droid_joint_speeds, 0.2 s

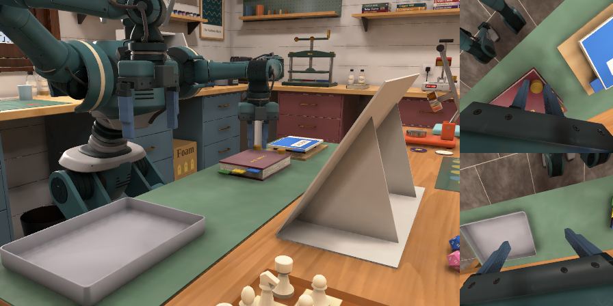R joints -21 126 26 108 122 -80 30, 402 -338 168, 0 0 -100, 0 100 0, 110. L joints 94 36 -92 113 93 -89 23, 402 111 52, 1 0 -100, 80 60 1, 29. Torso joints 251. Base. Camera 890 -880 291, -49 84 -23, 86 51 1

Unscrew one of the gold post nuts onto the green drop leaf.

[0.00, 0.00, 0.00, 0.00, 0.00, 0.00, 0.00, 0.00, -0.10, 0.01, 0.10, -0.01, -0.03, -0.06, -2.28, 0.74, 0.002, 0.000, 0.000, 0.00]
